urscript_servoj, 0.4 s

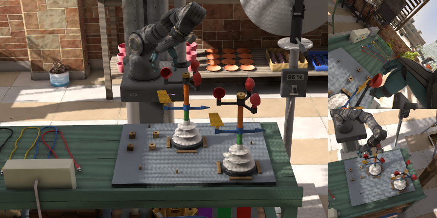R joints -46 56 -73 36 18 111 88, 528 111 1172, 1 2 -100, -2 -100 -2, 52, tips 13 7 105, 18 71 106, 3 71 106. Torso joints 586. Base. Camera 2282 190 1891, -89 -4 -45, -3 100 -3
servoj([-0.8062, 0.9690, -1.2691, 0.6333, 0.3106, 1.9304, 1.5380])
rq_move(92)
set_thumb([0.013, 0.007, 0.105])
set_index([0.018, 0.071, 0.106])
set_middle([0.003, 0.071, 0.106])
set_torso([0.586])
set_base([0.000, 0.000, 0.0000])

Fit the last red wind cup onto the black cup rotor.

servoj([-0.7396, 0.9721, -1.2553, 0.5193, 0.3212, 1.9957, 1.5333])
rq_move(91)
set_thumb([0.013, 0.007, 0.104])
